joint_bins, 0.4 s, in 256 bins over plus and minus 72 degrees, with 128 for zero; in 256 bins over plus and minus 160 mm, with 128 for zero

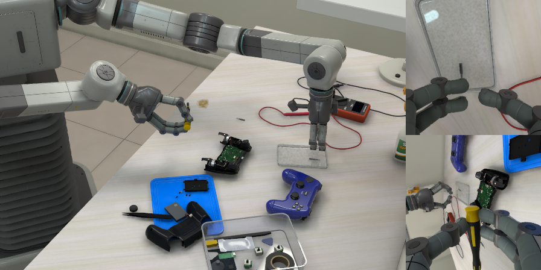R joints 104 -14 -106 88 27 -37 -109, 492 424 876, 34 80 -50, -15 -48 -86, 10, tips 0 -13 144, 12 13 146, -12 14 146. L joints 65 64 -15 42 -127 92 106, 598 765 789, 12 5 -99, -79 61 -6, 10, tips 0 14 129, 12 -13 131, -12 -13 131. Torso joints 123. Camera 1587 58 1738, -74 28 -62, 35 94 1

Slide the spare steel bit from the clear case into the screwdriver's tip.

128 128 128 128 128 128 128 0 128 128 128 128 128 128 128 128 128 126 125 137 128 121 128 189 22 128 128 128 128 128 128 128 128 128 128
